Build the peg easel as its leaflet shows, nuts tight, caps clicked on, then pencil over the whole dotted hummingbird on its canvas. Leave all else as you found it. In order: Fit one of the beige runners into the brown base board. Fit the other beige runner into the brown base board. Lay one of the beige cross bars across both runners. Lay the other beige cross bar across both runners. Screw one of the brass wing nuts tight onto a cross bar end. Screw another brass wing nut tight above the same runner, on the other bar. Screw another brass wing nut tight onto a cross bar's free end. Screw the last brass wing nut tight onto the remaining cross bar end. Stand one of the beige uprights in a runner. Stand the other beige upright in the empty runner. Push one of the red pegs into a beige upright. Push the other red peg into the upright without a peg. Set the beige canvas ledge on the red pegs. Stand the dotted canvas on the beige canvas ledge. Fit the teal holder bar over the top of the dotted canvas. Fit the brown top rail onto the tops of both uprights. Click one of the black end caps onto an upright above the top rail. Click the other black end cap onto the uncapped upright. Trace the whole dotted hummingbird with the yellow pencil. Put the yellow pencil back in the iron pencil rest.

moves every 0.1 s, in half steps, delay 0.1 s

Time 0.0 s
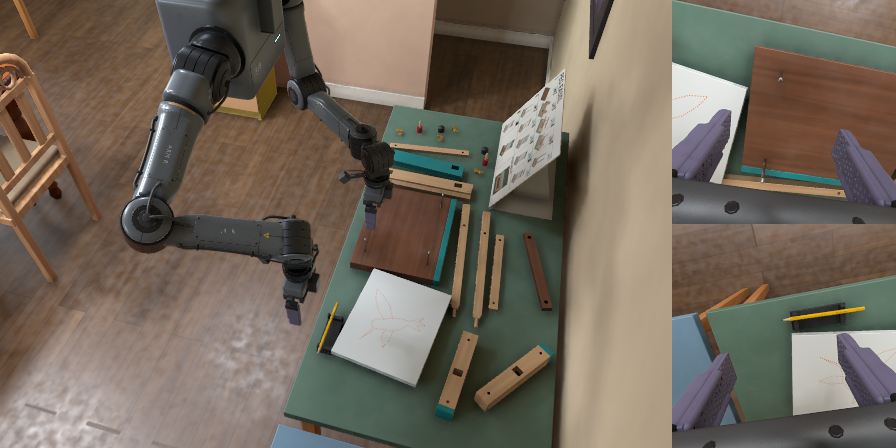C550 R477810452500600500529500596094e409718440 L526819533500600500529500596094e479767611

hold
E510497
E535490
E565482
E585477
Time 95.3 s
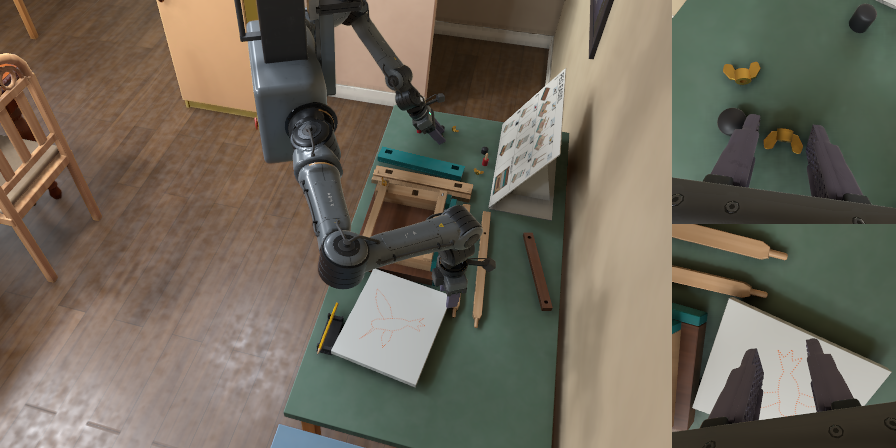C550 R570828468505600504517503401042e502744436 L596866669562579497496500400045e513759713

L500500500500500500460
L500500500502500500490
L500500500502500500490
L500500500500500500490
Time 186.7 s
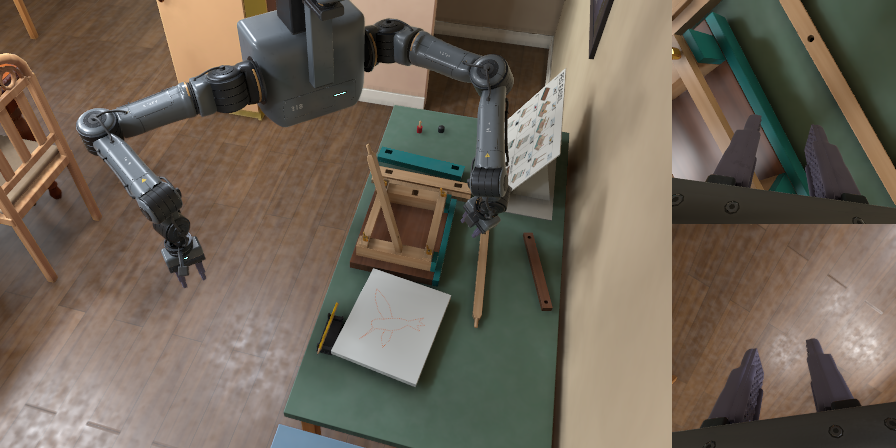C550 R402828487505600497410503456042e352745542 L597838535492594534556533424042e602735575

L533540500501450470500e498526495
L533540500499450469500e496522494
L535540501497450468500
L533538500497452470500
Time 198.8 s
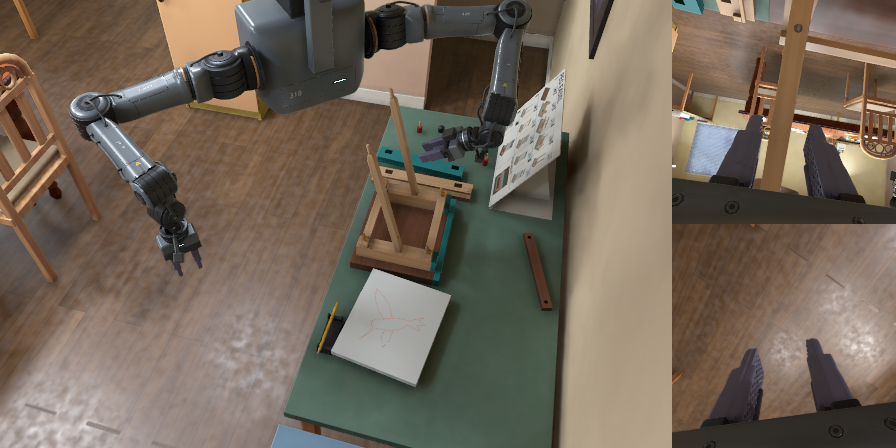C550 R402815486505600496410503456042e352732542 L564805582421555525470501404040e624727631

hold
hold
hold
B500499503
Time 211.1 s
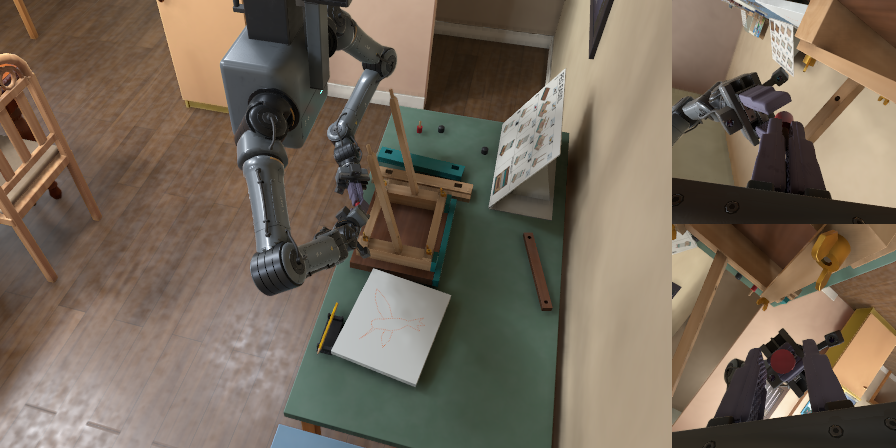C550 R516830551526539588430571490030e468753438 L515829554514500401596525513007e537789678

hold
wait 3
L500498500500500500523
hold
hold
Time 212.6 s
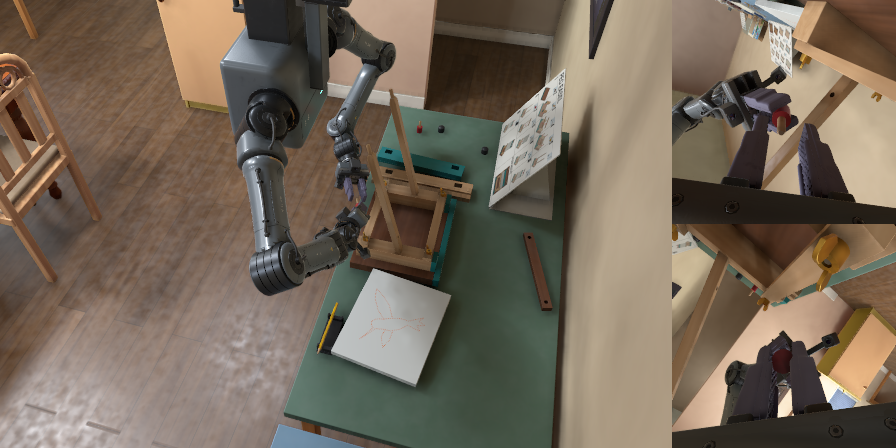C550 R516829549526539588430571490017e468753438 L515829561514502401596525514030e536786682

R517486434501490504500 L540496584529502498500
R522482416500488506500 L554494588536502495500
R524480407500484508500 L559494589538502495500
R525478404500478508500 L555494590539504497500
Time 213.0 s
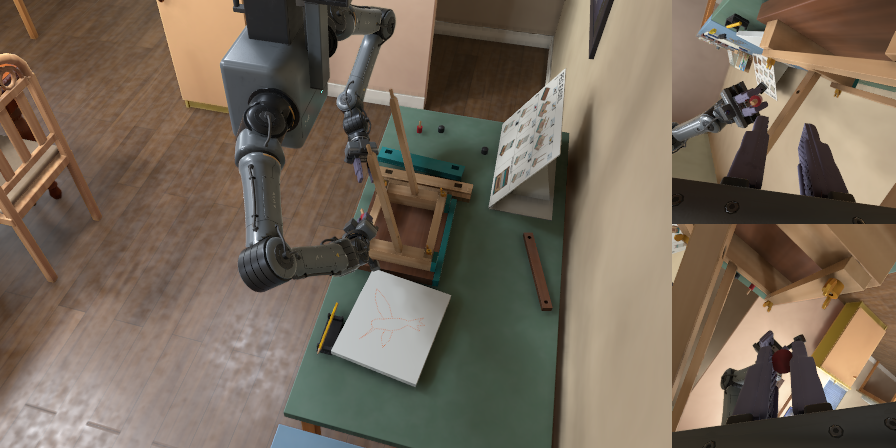C550 R519827537520539590429569486017e463746436 L523828577513521403597519518030e536767699

R528476406503472510500 L555494590539504497500
R533476410503464510500 L557494589538504495500
R538476417501456510500e603468515 L557494591539506497500
R542478433500450508500 L555492592537506497500
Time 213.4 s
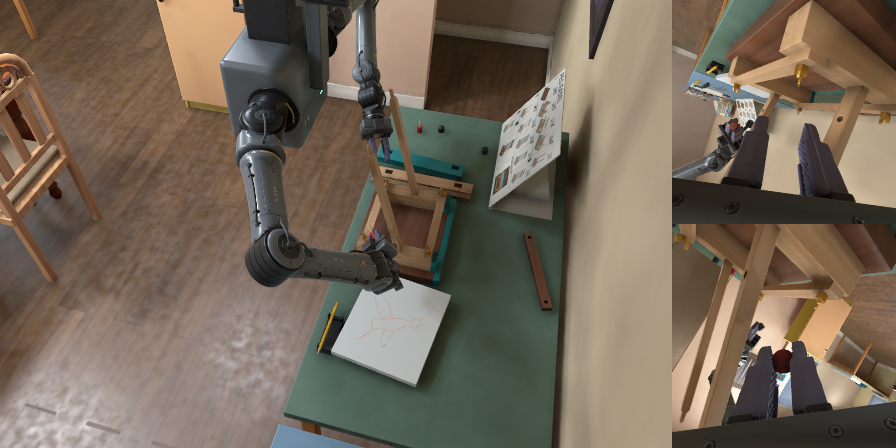C550 R526821514495538592429564470017e468740435 L536827600512550415598509519030e526742714

R551482447497446503500 L556492594537506497500
R554494473493446496500e666462577 L556492594539508498500
R559506503486446490500e659470598 L556492594539508498500
R559524530481448485500e642478609 L555494596539508498500
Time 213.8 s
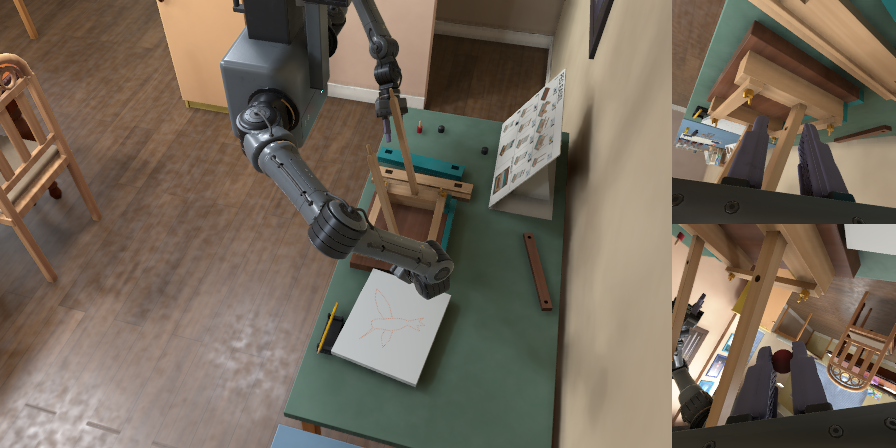C550 R537819505461541582446562443018e500732446 L549825620510573432599502516030e512729719

R558538551476454482500 L555492596538508501500
R550548562476460482500 L554492594538510501500
R545552564476468482500e566516593 L556492594538510501500
R536546556479476487500 L556490594538510501500
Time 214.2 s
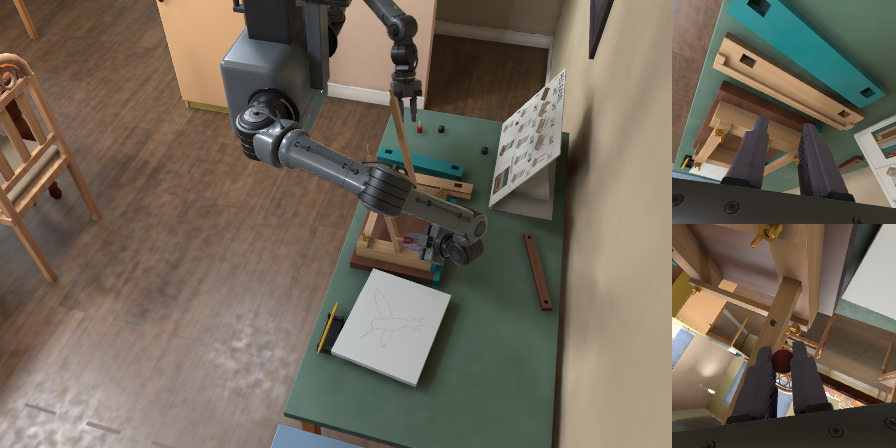C550 R549827516443559557476555420018e525729469 L560823642506589455599498510030e509726720

R522532539487484491500 L556490594539510503500
R513518521492492494500 L556490594539510503500
L555490592539510503500
L551490585535510504500
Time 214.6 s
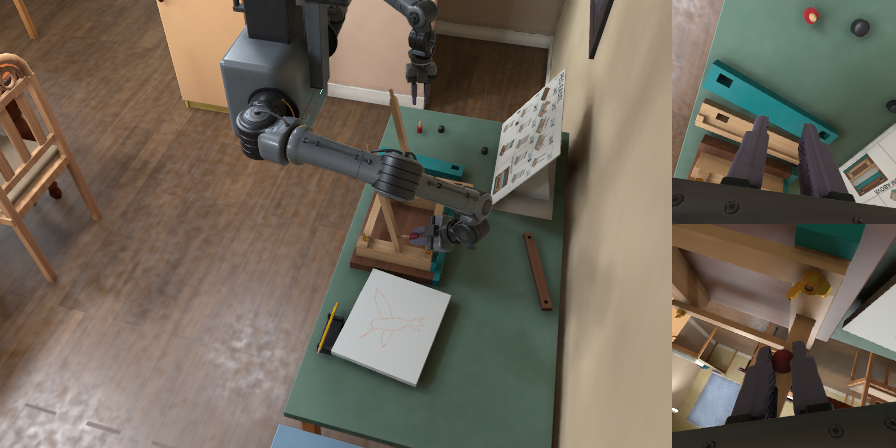C550 R553833523442567545488548413018e533732482 L572820663503598481600498503030e515727719

R500500500 L544492570528508504500
L531496545520506502500
L512500517511504501500
L502502501
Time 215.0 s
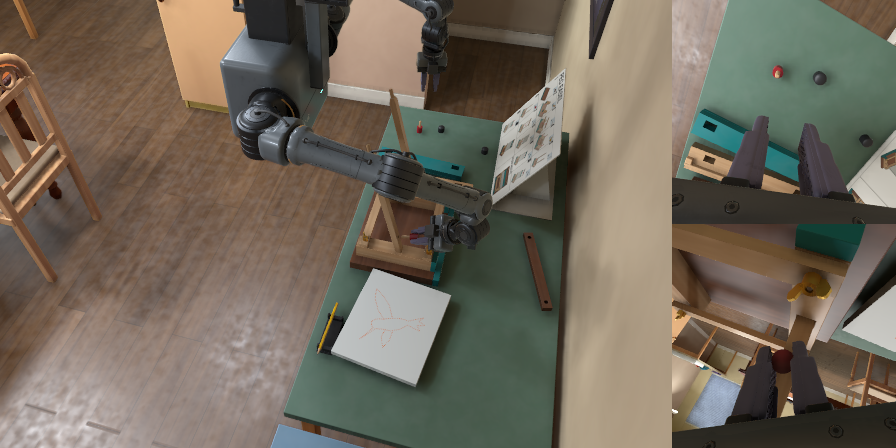C550 R554833523442567546487548413018e533732482 L580818677500600499600500497030e522729716

hold
hold
hold
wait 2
L502502499
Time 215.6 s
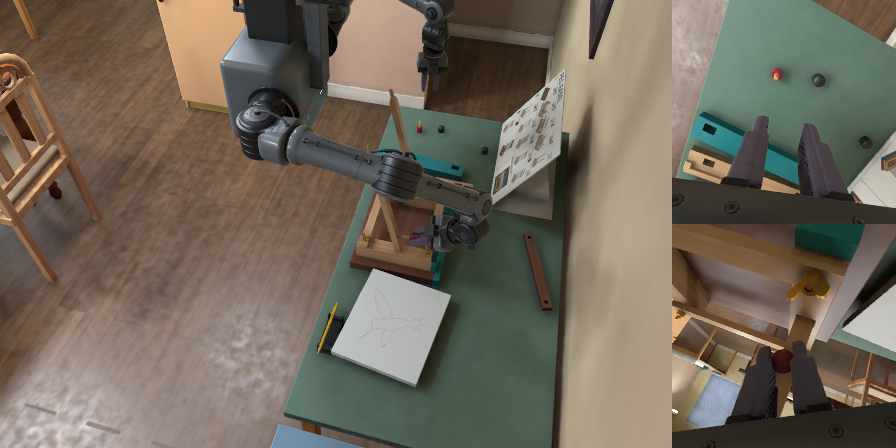C550 R553833523442567546487548413018e533732482 L580818676500600500600500497030e523730716

hold
L500500500
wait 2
R496500501
R492500500
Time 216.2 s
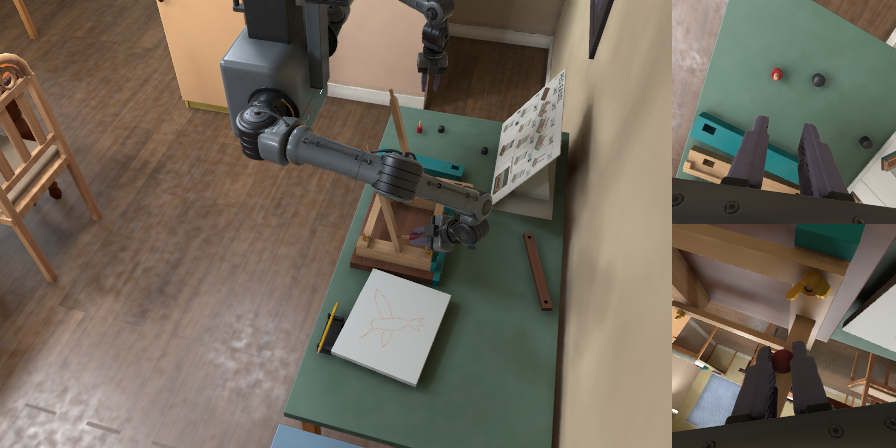C550 R553833523442567546487548413018e533732482 L580818676500600500600500497030e523730716

R488502502
R487502504
R489504504e495508489
R490502503e495514489
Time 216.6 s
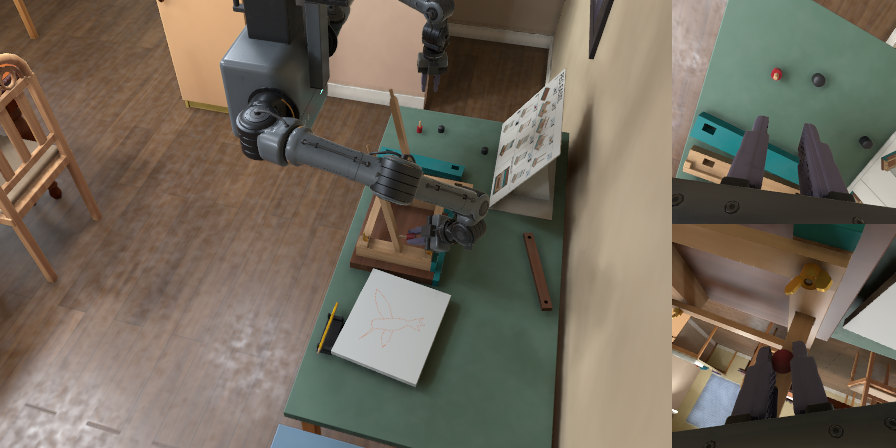C550 R551833524442567546487548413018e532732480 L580818676500600500600500497030e523730716

R492502502
R492502502
hold
R492502502
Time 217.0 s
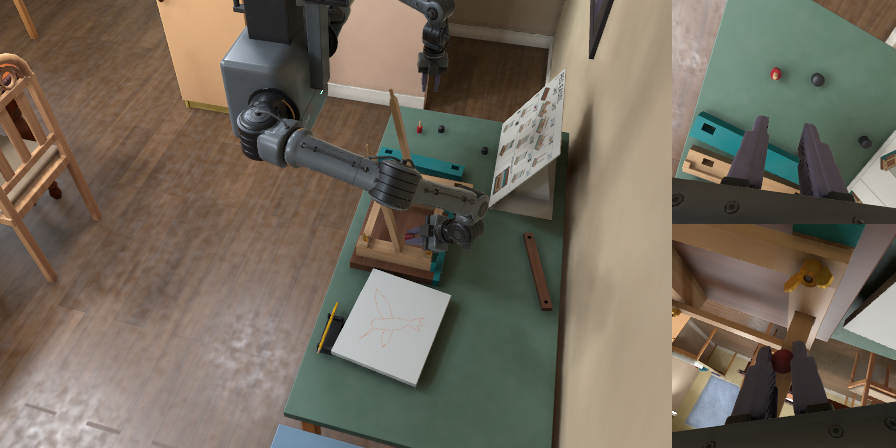C550 R550834524443568546488548413018e531734478 L581818676500600500600500497030e523730716

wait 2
R489502504
R485504505
R477506507
R471508509
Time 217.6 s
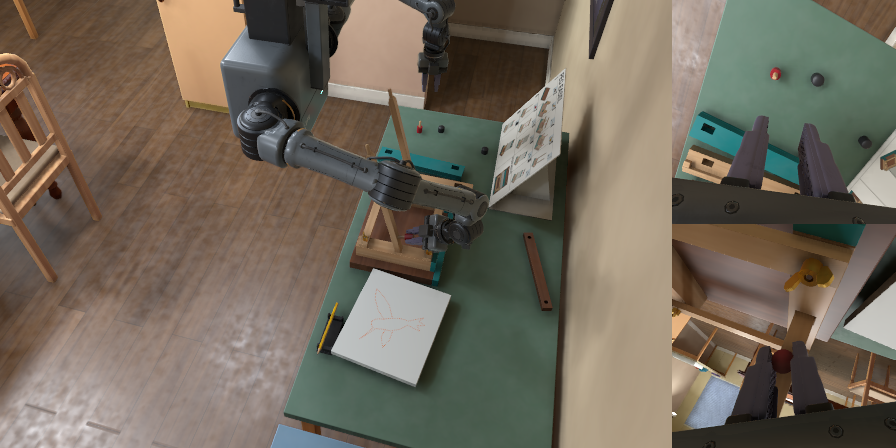C550 R550834524443568546488548413018e531734478 L581818676500600500600500497030e523730716

R468510512
R472510511
R478512509
R485512507
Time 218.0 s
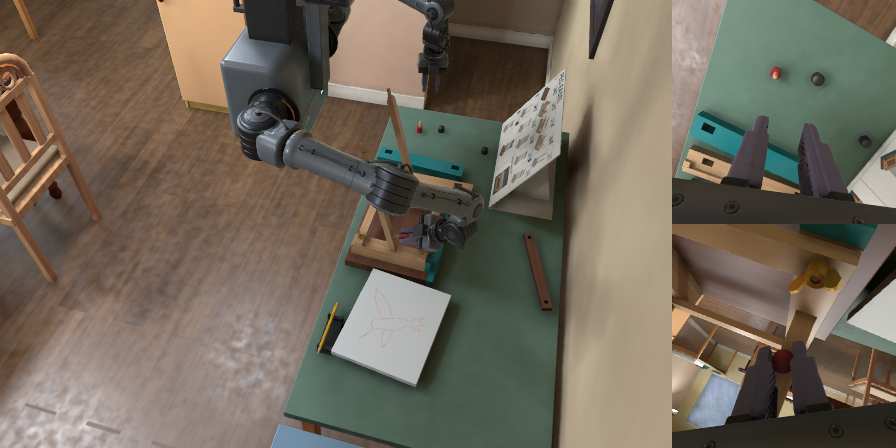C550 R546834525442567546487548413018e529734475 L581818676500600500600500497030e523730716

hold
hold
R489508504499502498500
R492504502501504498500
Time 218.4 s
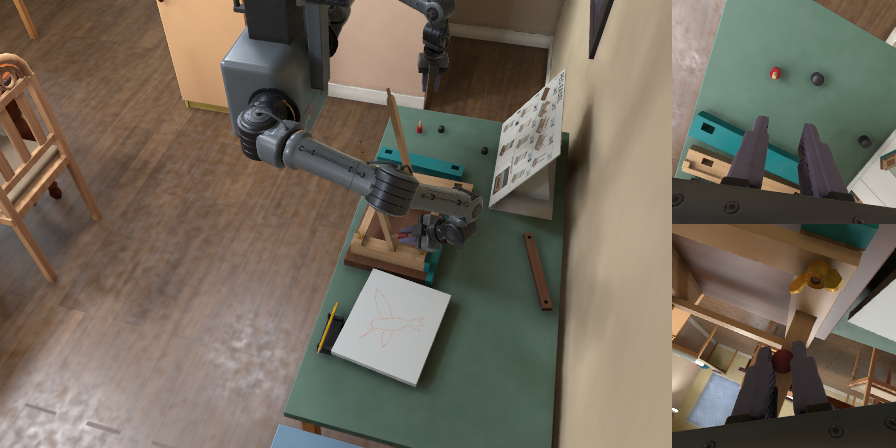C550 R546834525442567546487548413018e529735475 L581818676500600500600500497030e523730716

R496502499501506498500
R498498499502506499500
R500498500
hold
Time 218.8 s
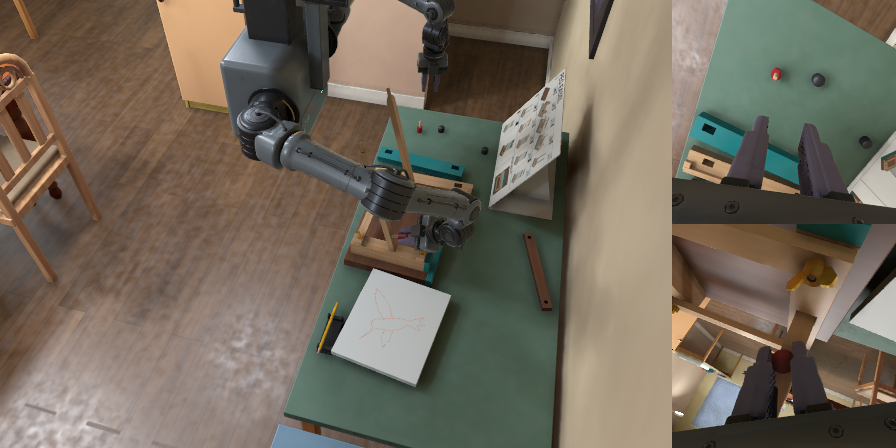C550 R545834525445568549484549414018e527735472 L581818676500600500600500497030e523730716

hold
L509498483499508502500
L517496459495516504500
L525494438493524504500
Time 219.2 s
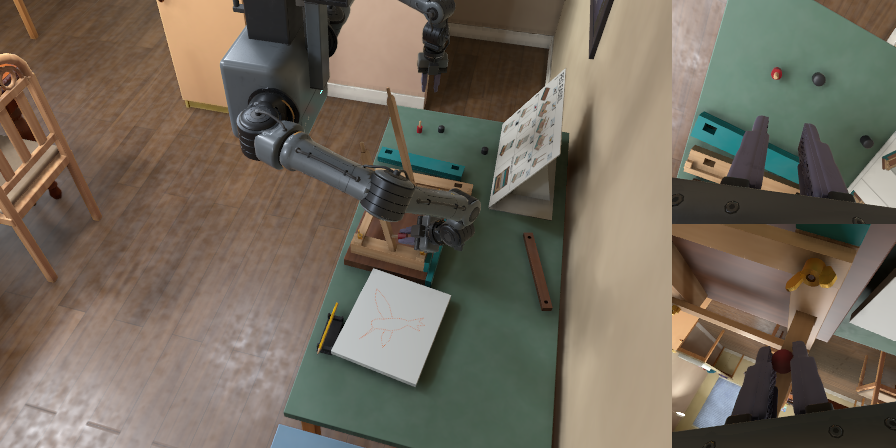C550 R546834525445568549484549414018e527735472 L581818675500600500600500495030e525731716

L527494425493528504500
L522492416493530504500e563512466
L515492414493530504470e562504462
L511490413492530502500e554500465
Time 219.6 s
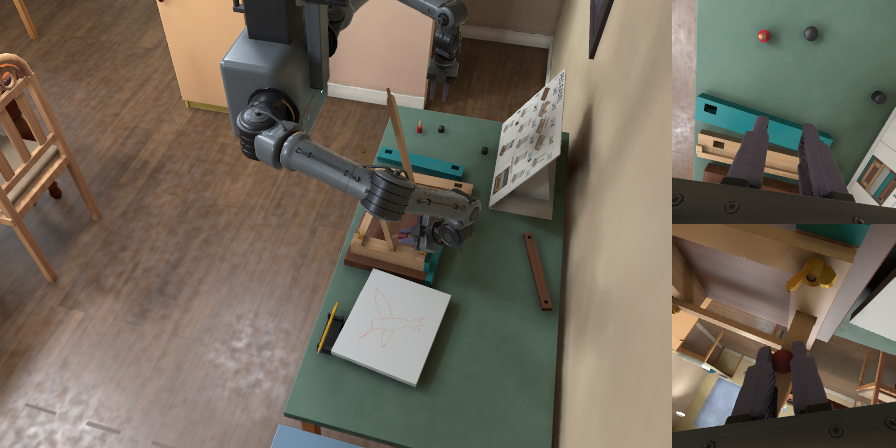C550 R546834525445568549484549414018e527735472 L586816659496600495597503475030e536734709

L504492411492530502500e550492464
L500492412492530502500e552486459
R500498500500502500500 L498492411492530500500
L494494412494528500500e547468456
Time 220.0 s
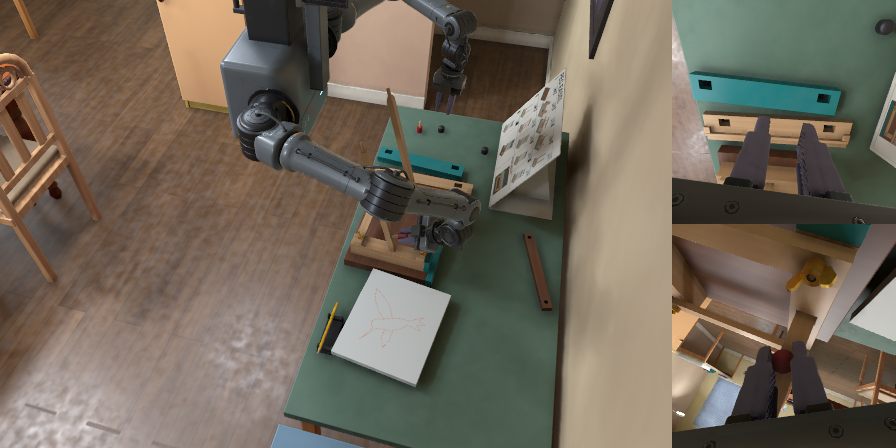C550 R546834525445568549484549414018e527735471 L588814640492599491588503453020e548733701

L490496413494528500500e547450450
L493494414493530498500e544454447
L486498414495530497500e543472443
L484498415495530497500
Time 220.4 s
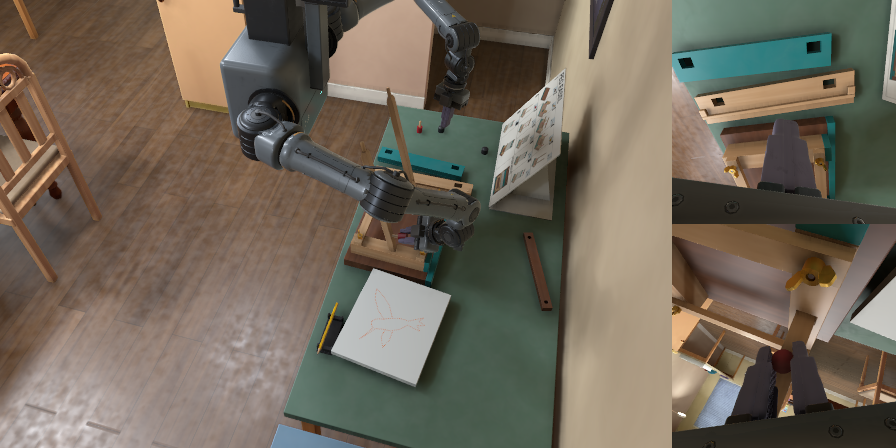C550 R546834525445568549484549414018e526735471 L586813620490599488575499434000e559725690

L484502415497530497500
L483504415497530497500
L482504414496530495500
L481508416498532494500
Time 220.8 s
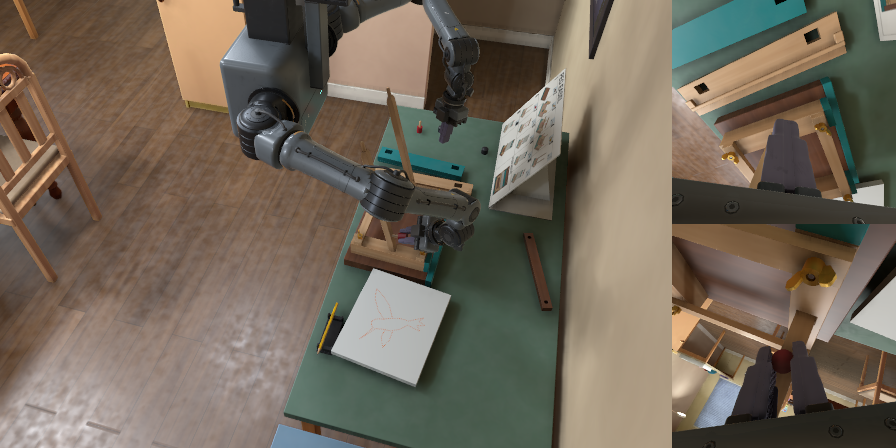C550 R546834525445568549484549414018e527735471 L583813601490599488558496419000e568723676

L481512416498534494500e530498420
L481514416498534494500
L480516420500534494500
L480522420500536494500
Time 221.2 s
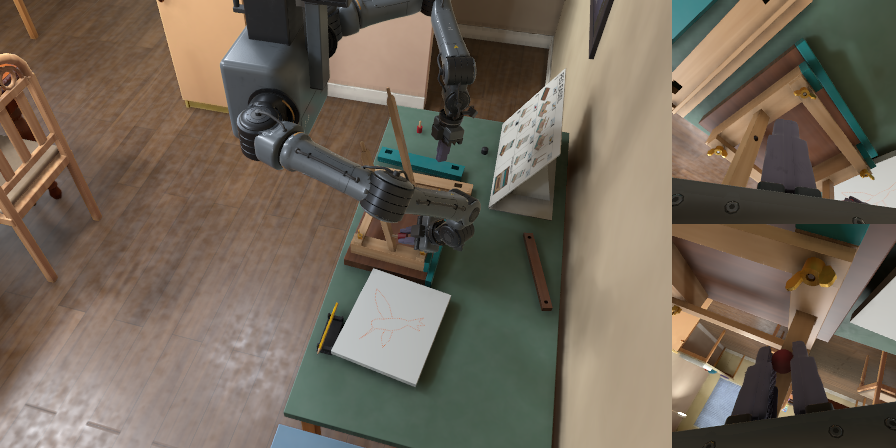C550 R546834525445568549484549414018e527735471 L578816582491599489536493407000e575723658

L480528420502538493500
L481534424503540491500
L484538426503540491500e502508403
L485544429504542493500e495512403
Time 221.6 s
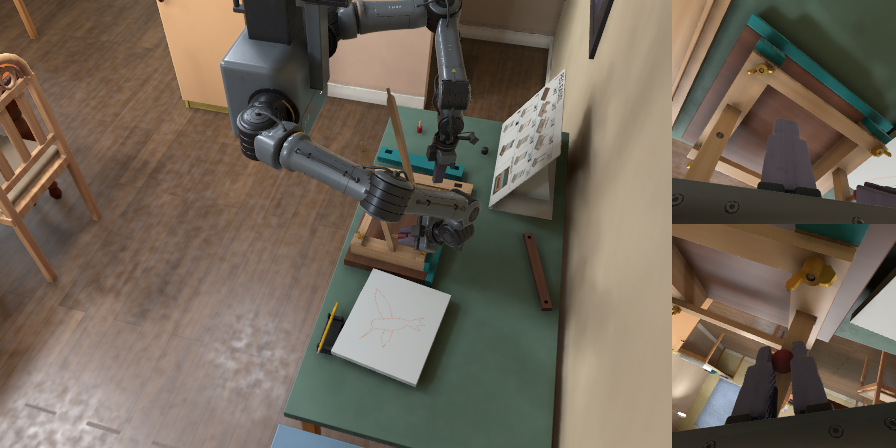C550 R546834525445568549484549414018e527735471 L574822565494600494507494400000e577726638

L486550435504542493500e488520407
L491556442504540493500e486526414
L494560454504534493500e483536430
L496558474503520495500e487540456
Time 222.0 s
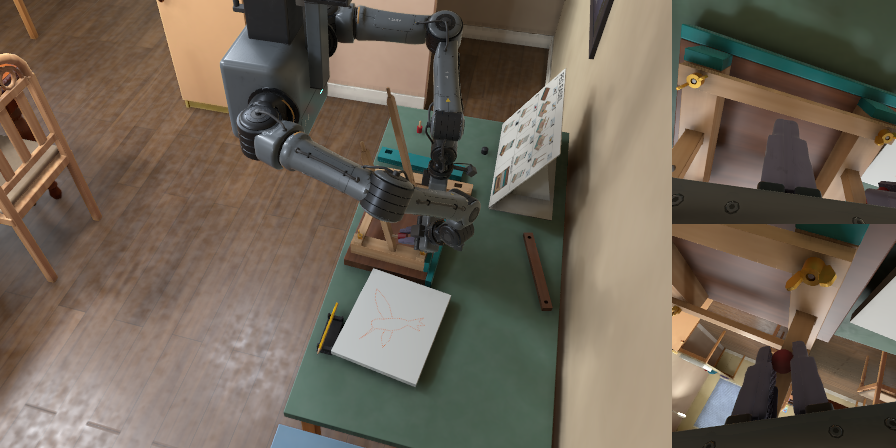C550 R546834525445568549484549414018e527735471 L571833550498600498475498403000e575730617

L499548490501508498500
L502534499500502500500
L500522500
L500510500
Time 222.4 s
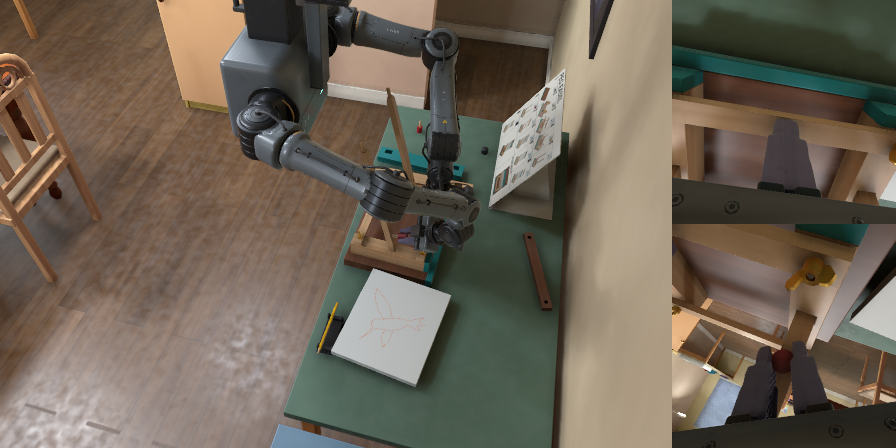C550 R546834525445568549484549414018e527735471 L571844547500600500466500406000e573737610

L500504500
hold
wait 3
L500498500
hold
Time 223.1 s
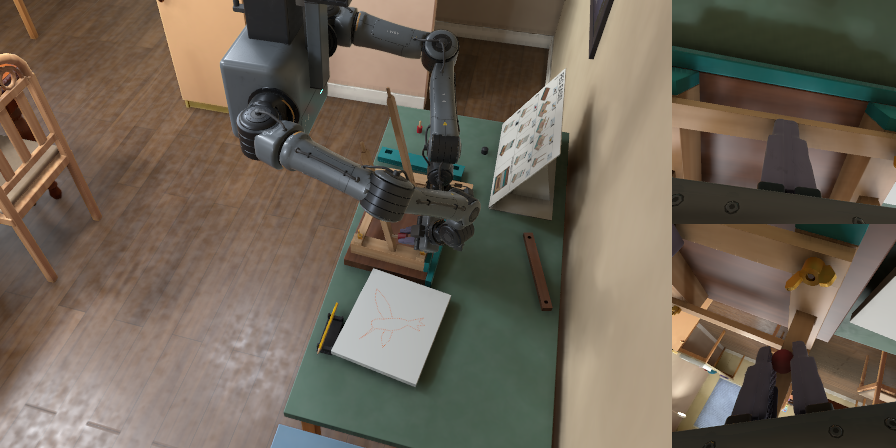C550 R546834525445568549484549414018e527735471 L571845547500600500466500406000e573738610

hold
hold
L501502502
L501504502
L500508500
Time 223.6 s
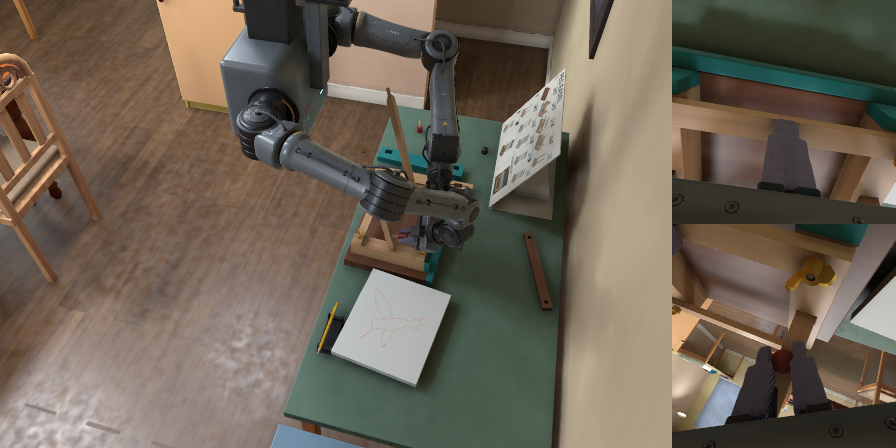C550 R546834525445568549484549414018e527735471 L571845547500600500466500406000e573738610

L500512500
L500514500
L500520500
L500522500
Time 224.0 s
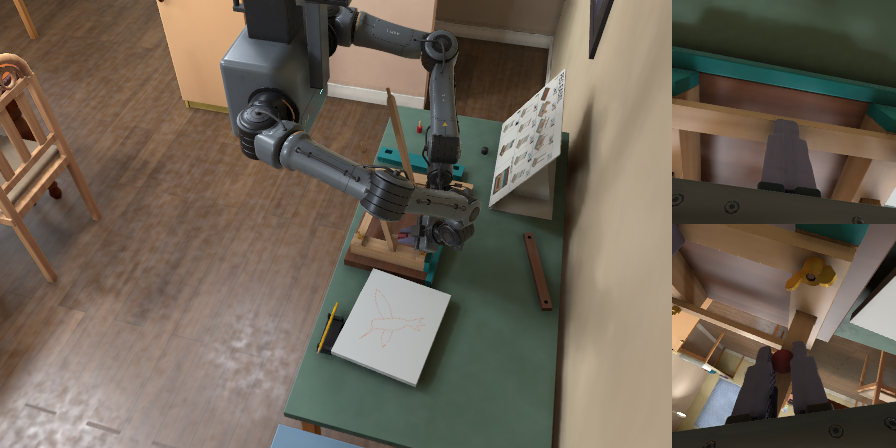C550 R546834525445568549484549414018e527735471 L571846547500600500466500406000e573738610

L500524500
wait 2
R498500501
R494500502
R490502503
R487504504
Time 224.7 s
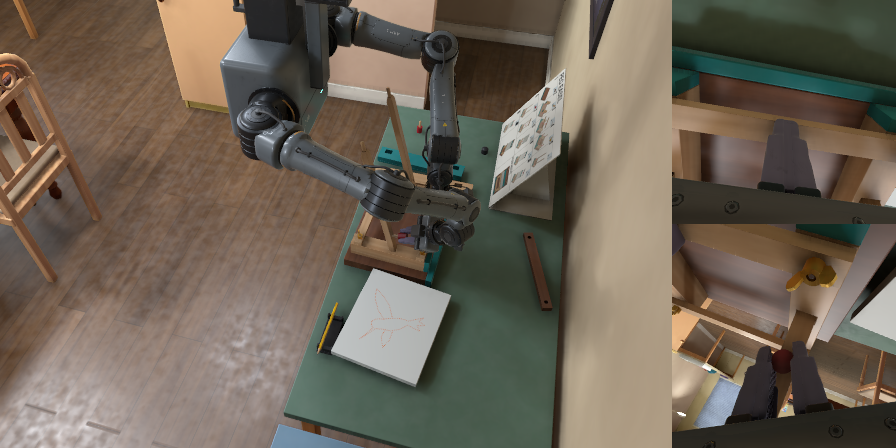C550 R545834525445568549484549414018e527735471 L571846547500600500466500406000e573739610

R481506508
R476508510
R472508511
R470508511
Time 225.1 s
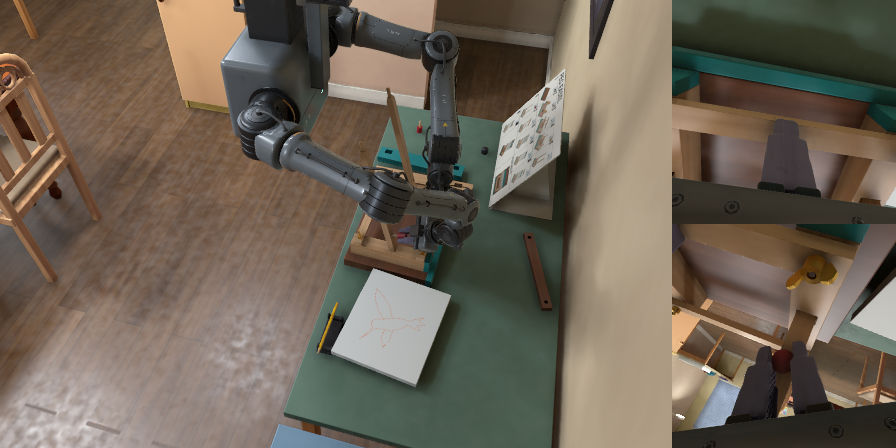C550 R545834525446568549484549414018e526735470 L571846547500600500466500406000e573739610

R472508511
hold
hold
R479506506
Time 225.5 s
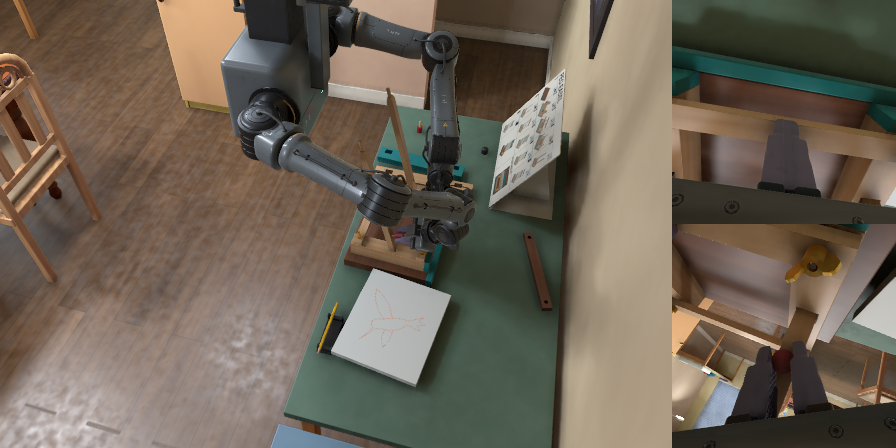C550 R543834526447569549484549414018e525735468 L571846547500600500466500406000e573739610

hold
hold
R478506509
R476508510
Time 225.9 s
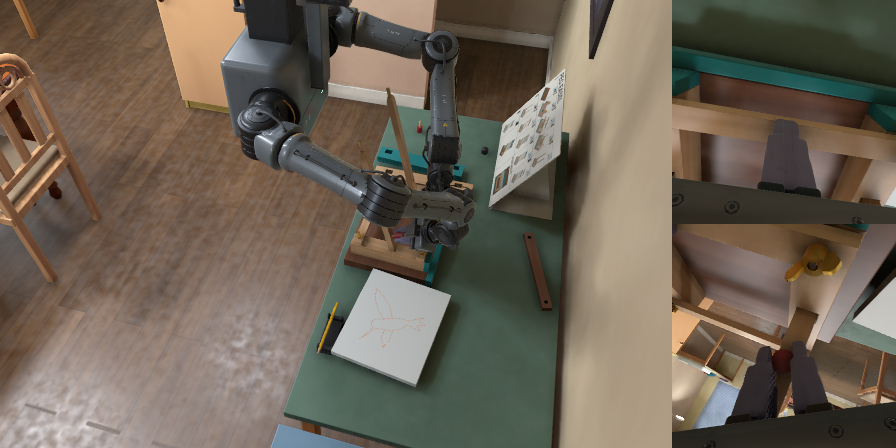C550 R543834526447569549484549414018e524735468 L571846547500600500466500406000e573739610

R472508511
R470508511
R470508511
R468510512
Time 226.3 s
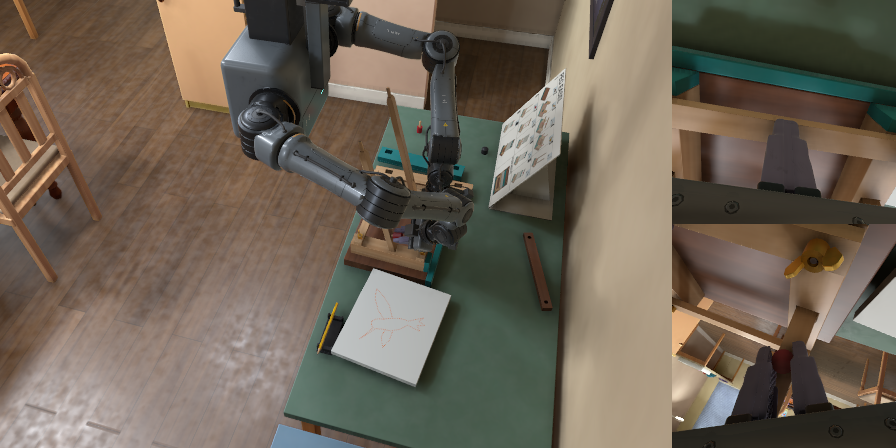C550 R542835526447569549484549414018e524735467 L571846547500600500466500406000e573739610

hold
hold
R466510512
R464510513
R462512514
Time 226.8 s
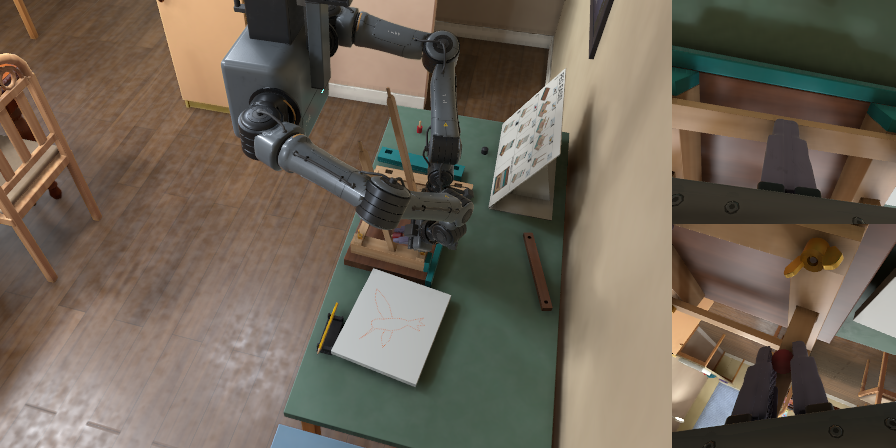C550 R542835526447569549484549414018e523736467 L571846547499600501466500406000e573739610

hold
R464512513
hold
hold
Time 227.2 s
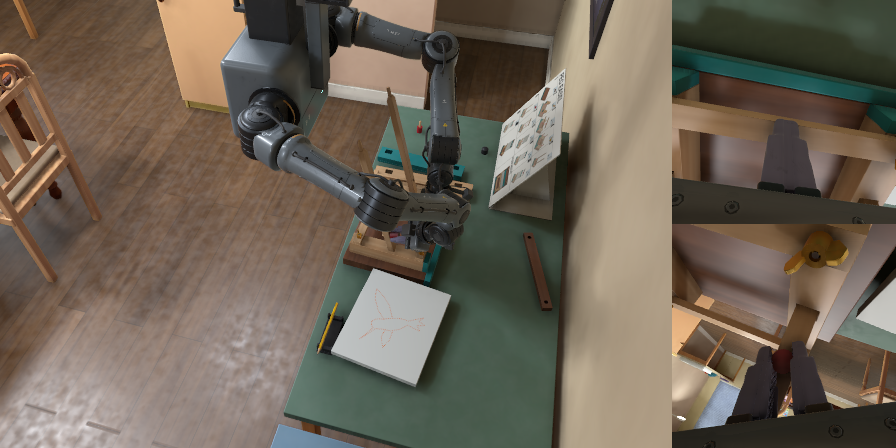C550 R540835527447569550484549415017e523736466 L570846547499600500466500406000e573739610

R481506508
R487504504501498502500
R492502502
R498500501500498500517
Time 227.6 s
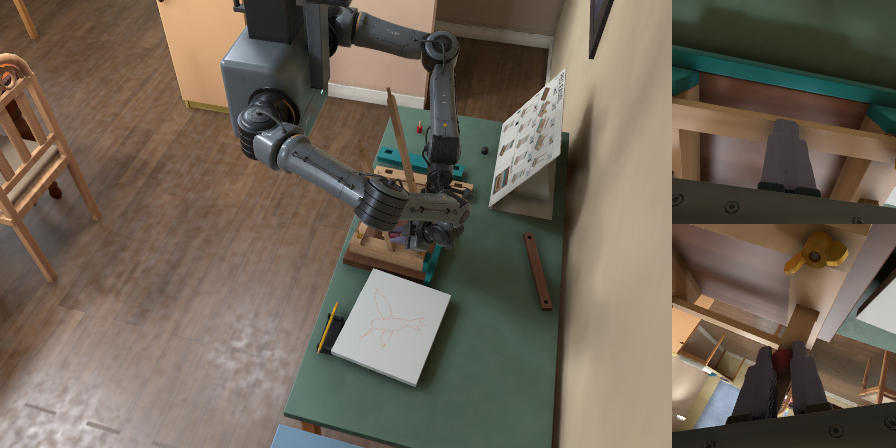C550 R540835527447568550484549415018e523736466 L570846547500600500466500406000e573739610

hold
R498500501
hold
hold
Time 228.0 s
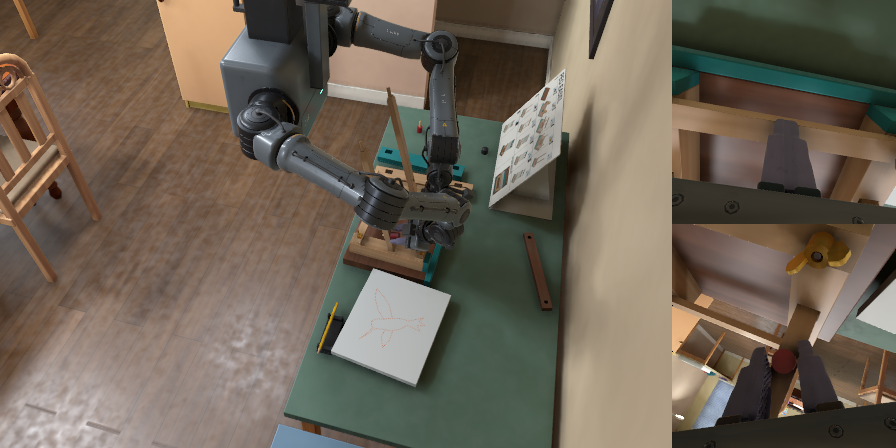C550 R540835527446568549484549414034e523736467 L570846547500600500466500406000e573739610

hold
R499498498
R505494494
R509488489
R518478482
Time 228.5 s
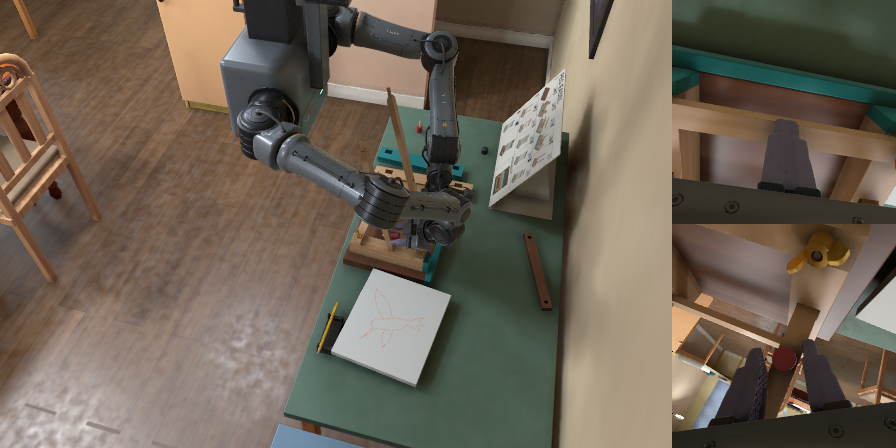C550 R541834526446569549484549414035e523735467 L570846547500600500466500406000e573739610

R523470478
R519474482
R512484486
R506492494
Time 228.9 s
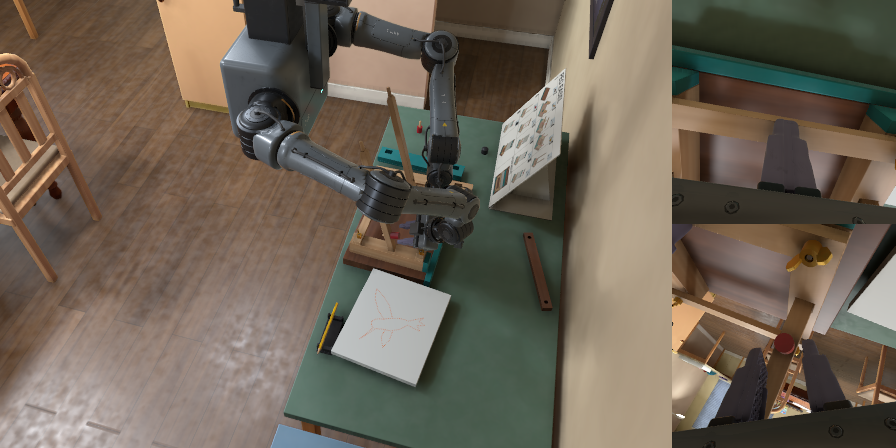C550 R545829523446569549484549414035e524731468 L570846547500600500466500406000e573739610

R501498498
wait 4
L502518501
L502510501
L502496501
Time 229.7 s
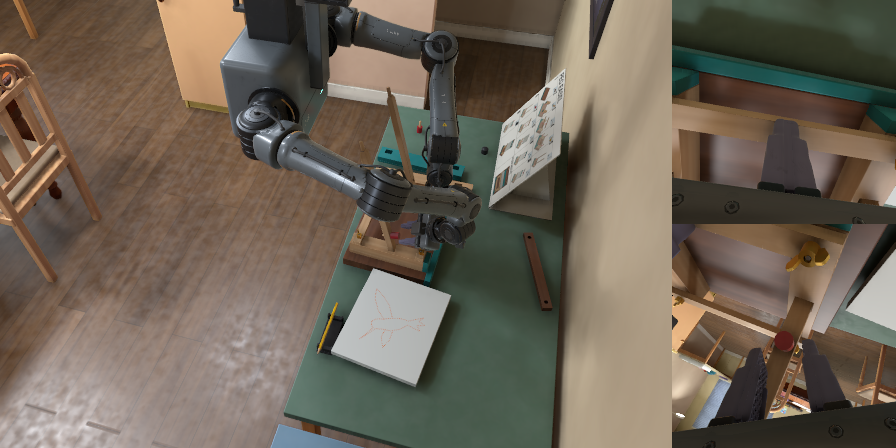C550 R545828522446569549484549414035e524731468 L570846547500600500466500406000e573739610

L502478501
L500462500
L500460500
L500472500
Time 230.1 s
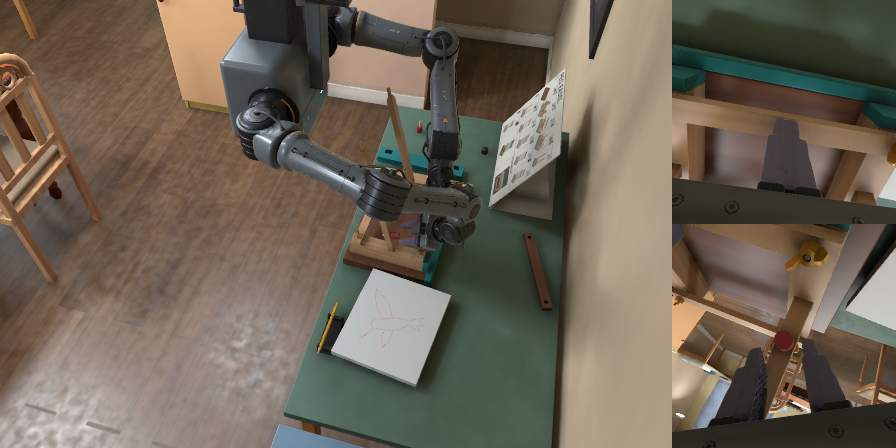C550 R545828522446569549484549414035e524731468 L571841547500600500466500406000e573736611

L500484500
L498492501
hold
hold
